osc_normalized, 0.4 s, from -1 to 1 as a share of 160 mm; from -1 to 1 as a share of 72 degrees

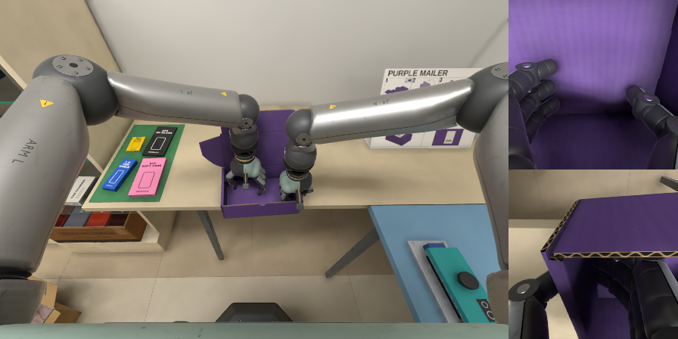R 496 -132 21, 13 -10 -99, -6 99 -10, 5, tips 0 -18 143, 23 5 145, 0 5 146, -23 5 146. L 535 24 18, -1 -1 -100, 4 100 -1, 73, tips 0 44 144, 23 -43 146, 0 -47 146, -23 -44 146. Base. Head 0 50. Camera 130 -1 594, 64 0 -77, 0 -100 0

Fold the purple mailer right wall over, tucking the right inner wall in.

[-0.001, -0.006, -0.001, 0.093, 0.008, 0.017, 1.00, 0.000, 0.010, -0.004, 0.000, -0.010, -0.006, 0.000, -0.007, -0.004, 0.000, -0.010, -0.004, 0.000, 0.002, 0.000, 0.000, 0.000, 0.000, -0.13, 0.000, 0.000, 0.000, 0.000, 0.000, 0.000, 0.000, 0.000, 0.000, 0.000, 0.000, 0.000, 0.000, 0.000, 0.000, 0.000, 0.000]
